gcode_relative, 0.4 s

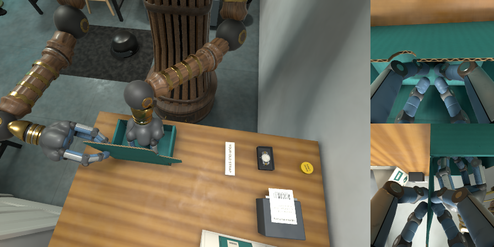R 778 -69 950, -3 88 -47, -72 31 62, 11, tips 0 -20 176, 9 -1 175, -1 11 175, -21 -1 174. L 718 29 825, 28 -6 -96, -66 71 -24, 19, tips 0 19 178, 20 0 179, 0 -20 179, -20 0 179. Base. Camera 881 234 1531, -38 -10 -92, -17 98 -4

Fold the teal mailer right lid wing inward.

T1 G91 G1 X-7.8 Y-11.2 Z-0.1 A0.0 B0.0 C0.0 S17.0
T1 M100 (thumb) 0.0 -7.9 1.8
T1 M100 (index) 11.4 0.1 3.6
T1 M100 (middle) -0.7 10.1 3.7
T1 M100 (ring) -9.0 -0.5 1.3
T2 G91 G1 X0.0 Y0.0 Z0.0 A0.0 B0.0 C0.0 S34.6
T2 M100 (thumb) 0.0 1.0 0.2
